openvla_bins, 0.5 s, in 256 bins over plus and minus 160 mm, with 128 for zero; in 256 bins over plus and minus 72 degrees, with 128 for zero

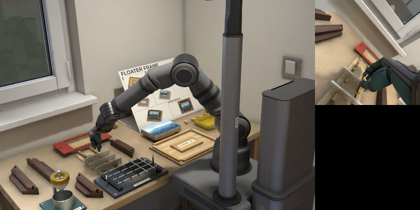R -236 168 1467, 2 91 40, -58 -32 75, 12, tips 13 27 105, 17 52 105, 3 51 105. Base. Camera 749, -4 -93 -36

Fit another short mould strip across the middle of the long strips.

127 132 130 128 127 128 37 128 128 128 128 128 128 128 128 128 128 128 128
